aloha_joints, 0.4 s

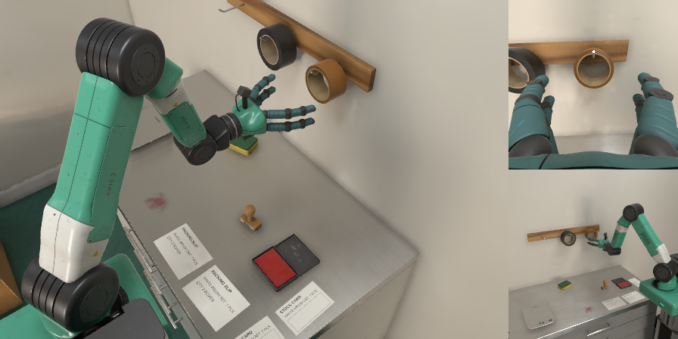R joints 66 33 131 26 -75 83, 204 -583 372, -2 -100 -1, -100 2 -1, 126, tips 18 -74 146, 18 74 147, -18 74 147, -18 -74 147. Torso joints 928. Camera -429 -68 1002, 58 -37 -73, -58 -81 -5
[1.150, 0.578, 2.279, 0.459, -1.305, 1.452, 1.00, 0.018, -0.074, 0.146, 0.018, 0.074, 0.147, -0.018, 0.074, 0.147, -0.018, -0.074, 0.147, 0.928]

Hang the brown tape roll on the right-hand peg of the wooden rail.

[1.141, 0.571, 2.298, 0.469, -1.319, 1.454, 1.00, 0.018, -0.074, 0.147, 0.018, 0.074, 0.147, -0.018, 0.074, 0.147, -0.018, -0.074, 0.147, 0.928]
